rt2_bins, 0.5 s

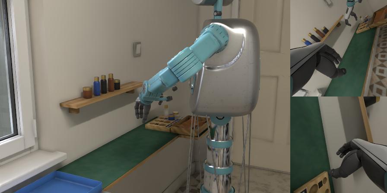R 391 -278 199, 12 -36 -92, 95 31 0, 56, tips 15 11 125, 21 82 125, 4 82 125. L 344 199 243, 15 -21 -97, -56 79 -26, 26, tips 15 -27 124, 21 -67 125, 4 -68 125. Base. Camera -33 1699 678, 23 -95 -21, -97 -23 -1

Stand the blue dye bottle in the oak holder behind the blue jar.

0 147 202 159 128 128 179 106 128 128 128 128 128 128 128 128 128 128 128 128 128 128 128 185 128 128 128 128 128 128 128 128 128 128 128 128
